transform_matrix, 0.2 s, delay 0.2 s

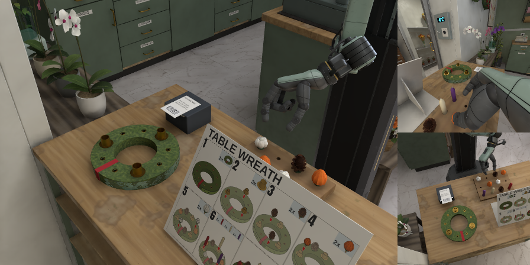R 480 46 184, 60 13 -79, 25 -97 2, 32, tips 20 21 149, 20 92 150, 8 52 89, -14 48 80. Camera 1199 553 810, -51 -60 -61, -75 66 -1
matrix: 0.762 0.248 0.598 0.480 0.209 -0.969 0.135 0.046 0.613 0.023 -0.790 0.184; gripper: 0.032; thumb: 0.020 0.021 0.149; index: 0.020 0.092 0.150; middle: 0.008 0.052 0.089; ring: -0.014 0.048 0.080

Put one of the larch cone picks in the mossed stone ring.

matrix: 0.762 0.144 0.631 0.449 0.110 -0.990 0.094 0.106 0.638 -0.002 -0.770 0.157
